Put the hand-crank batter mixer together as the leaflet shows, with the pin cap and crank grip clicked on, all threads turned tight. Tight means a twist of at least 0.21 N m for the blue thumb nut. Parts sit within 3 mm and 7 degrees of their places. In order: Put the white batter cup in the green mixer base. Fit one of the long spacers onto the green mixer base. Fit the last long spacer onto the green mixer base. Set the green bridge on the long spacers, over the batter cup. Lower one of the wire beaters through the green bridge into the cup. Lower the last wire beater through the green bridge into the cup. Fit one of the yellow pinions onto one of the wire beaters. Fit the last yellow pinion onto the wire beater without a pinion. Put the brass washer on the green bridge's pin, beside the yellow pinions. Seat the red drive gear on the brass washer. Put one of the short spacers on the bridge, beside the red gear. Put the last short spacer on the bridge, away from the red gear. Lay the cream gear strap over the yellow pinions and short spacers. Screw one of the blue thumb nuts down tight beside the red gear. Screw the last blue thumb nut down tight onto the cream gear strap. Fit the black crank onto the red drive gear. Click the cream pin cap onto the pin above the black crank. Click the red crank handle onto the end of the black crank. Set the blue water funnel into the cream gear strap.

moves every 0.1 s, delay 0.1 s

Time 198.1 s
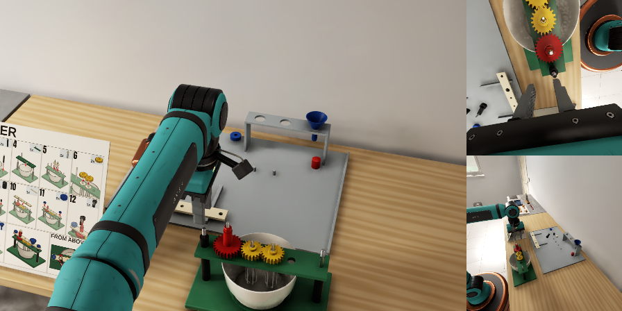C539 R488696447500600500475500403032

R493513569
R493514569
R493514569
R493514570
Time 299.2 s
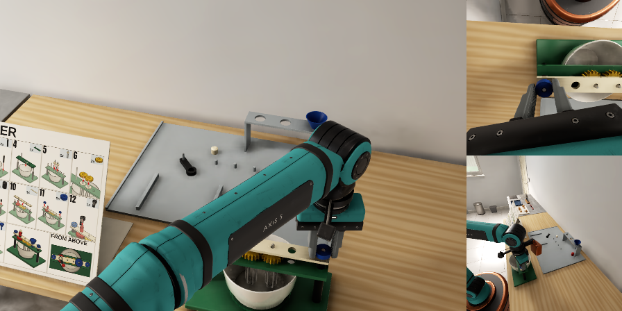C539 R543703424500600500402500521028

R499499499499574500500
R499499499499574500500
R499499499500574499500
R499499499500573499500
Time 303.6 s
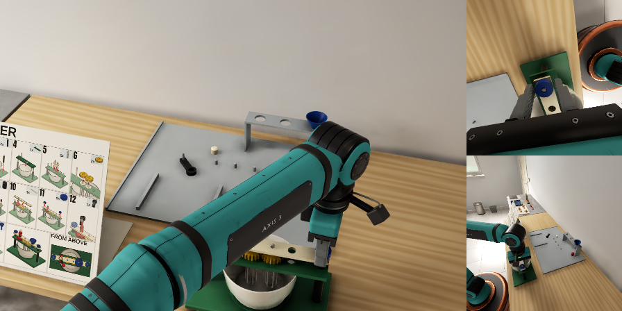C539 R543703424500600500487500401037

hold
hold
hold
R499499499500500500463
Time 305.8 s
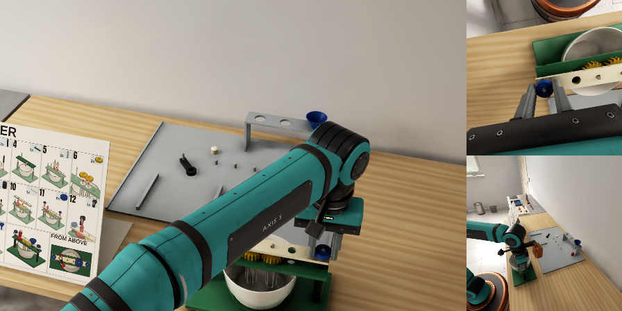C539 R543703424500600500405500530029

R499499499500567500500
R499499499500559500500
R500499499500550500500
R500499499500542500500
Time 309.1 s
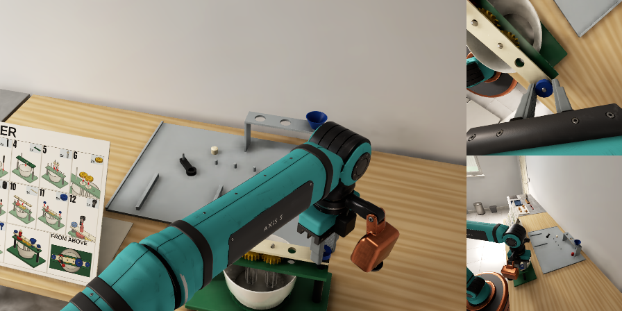C539 R543703424500600500573500568028

hold
hold
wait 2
R499499499500509500500
R499499499500516500500
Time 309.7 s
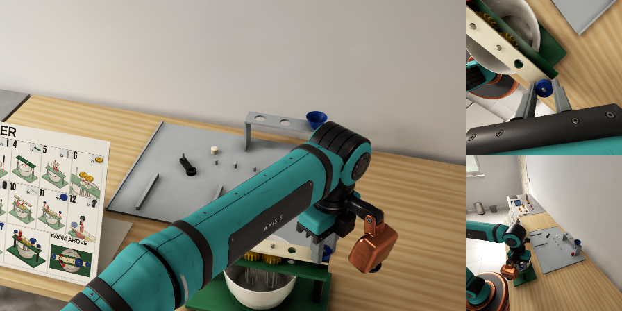C539 R543703424500600500574500567027

R499499499500517500500
hold
hold
hold
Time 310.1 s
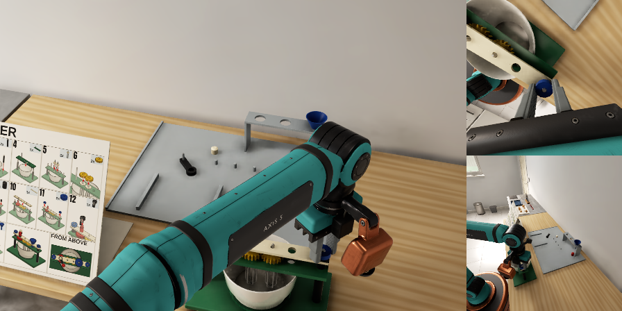C539 R543703424500600500583500555027

hold
R499499499500501500512
hold
hold
hold
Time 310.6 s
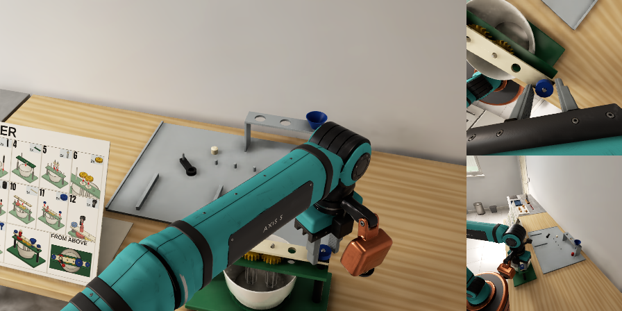C539 R543703424500600500584500555039

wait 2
R499490499
R499482500
R497473504500497500500
R493471509500492500500
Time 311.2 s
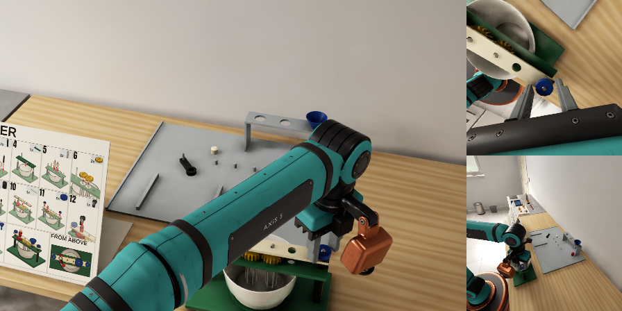C539 R543700424500600500584500554039

R486480519500481500500
R479493528500470500500
R474506535500463500500
R472511539500459500500
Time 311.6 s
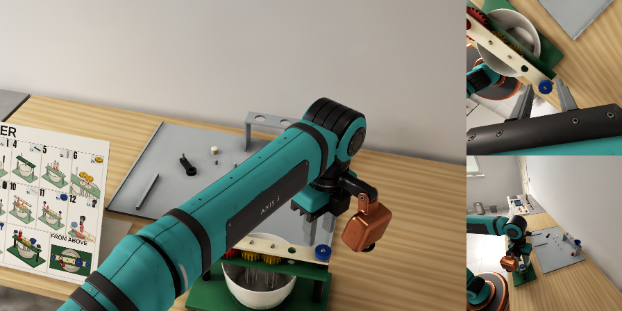C539 R540694429500600500574500567039

R471512540500459500500
R471512541501458500500
R470512541501459500500
R470512541501459500500
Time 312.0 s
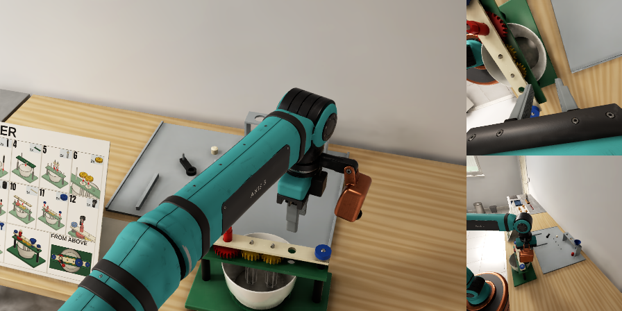C539 R531698442500600499536501593039

R470512540501459500500
R471512540501459501500
R471512540500458501500
R471513541500458501500
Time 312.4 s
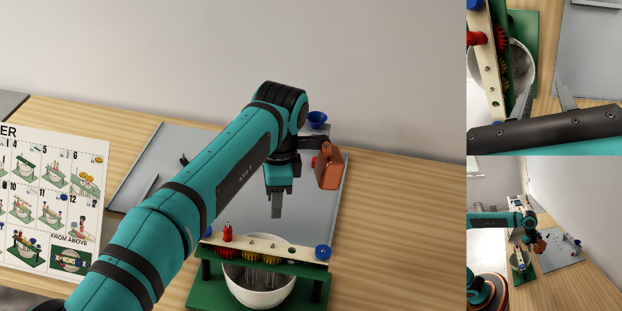C539 R521703457500600500485500599039

R471512541501459500500
R471513541501459500500
R471512540501459500500
R471512540500459501500
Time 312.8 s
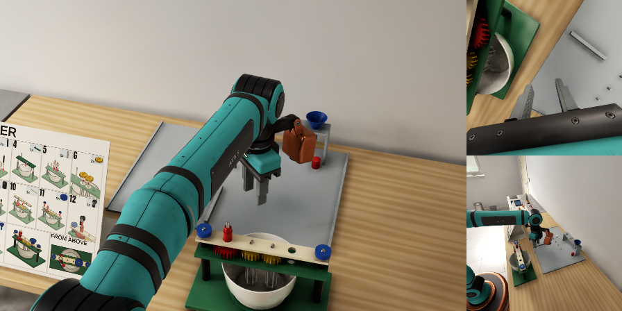C539 R512708471500600499441501581039

R471512540501459501500
R471512540501459501500
R471512540501459500500
R471512540500459500500
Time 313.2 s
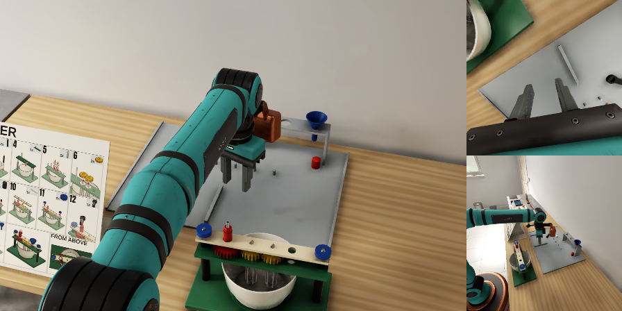C539 R503712485500600500411500546039

R471512540500459500500
R471512541500459501500
R472512540501459501500
R472513541501458501500
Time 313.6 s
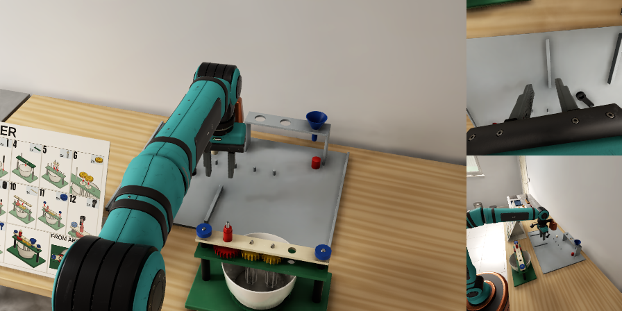C539 R494716496501600499400501507039

R472513540501458501500
R471512540500458500500
R472512539500459500500
R473513537500461500500
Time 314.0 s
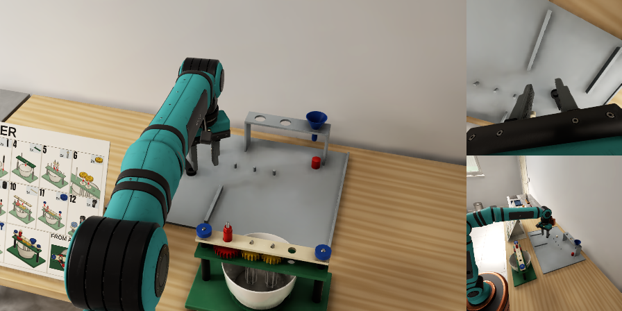C539 R484721511500600500410500455039

R479519530500469501500
R485525522500478501500
R492527511
R496524505501495500500
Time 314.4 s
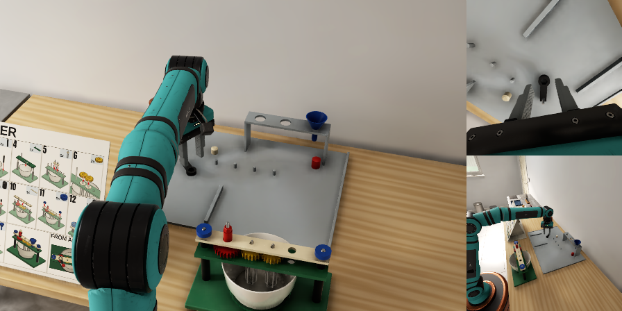C539 R478726521500600499429500429039

R499515500
hold
hold
hold
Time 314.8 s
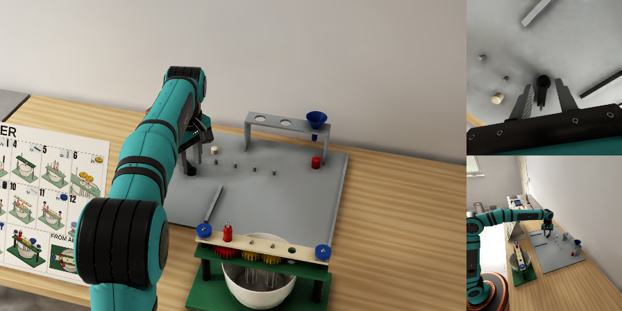C539 R477733522500600500433500426039

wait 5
R501503498
R501507498
R501510498
R501509499
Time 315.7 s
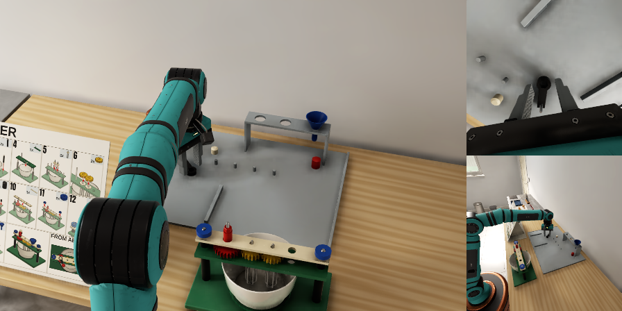C539 R477734522500600500432500426039

R501506499
hold
hold
hold
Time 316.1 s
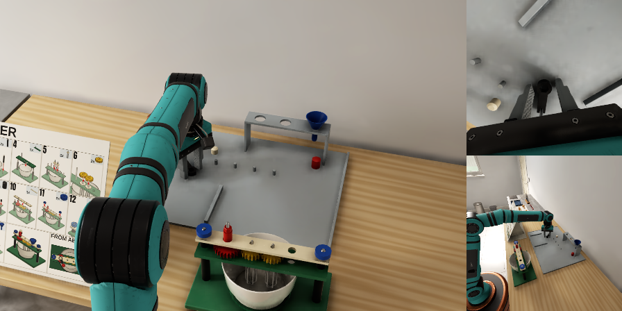C539 R477737522500600500432500426039

R500499499500499501480
hold
hold
R500498499500500500500
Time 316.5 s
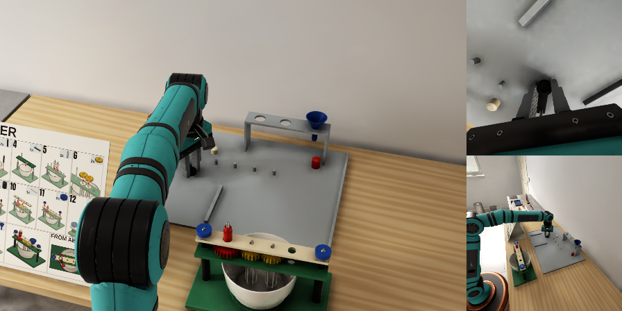C539 R477737522500600500433500426024

hold
hold
hold
R501491499
R501482498
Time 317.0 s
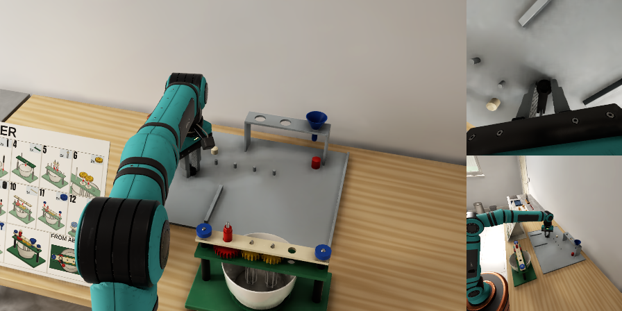C539 R477736522500600500433500426024

R502469495500503500500
R503462490500508500500
R505465481500519500500
R507471474500529500500
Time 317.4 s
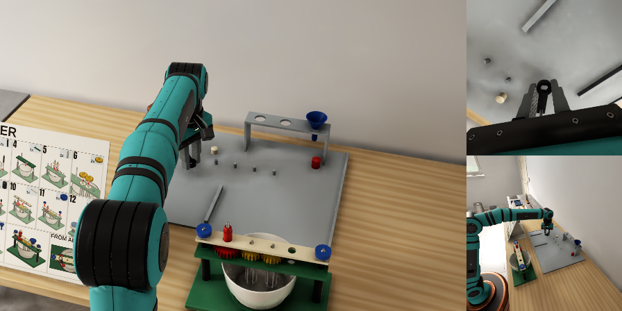C539 R478726520500600500427500431024

R509478467500537500500
R510480465500540500500
R511480463500541500500
R511480463500541500500
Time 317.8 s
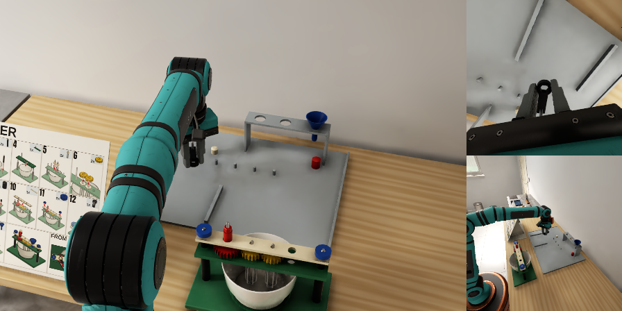C539 R480720511500600500407500462024

R510480462500541500500
R510480462500541499500
R510480462500542499500
R511481463500542499500
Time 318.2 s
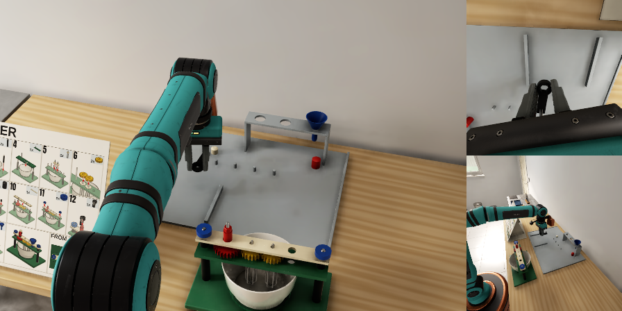C539 R483714499500600500400500508024

R510480463500542500500
R510480463500541500500
R510480462500541500500
R510480462500541500500
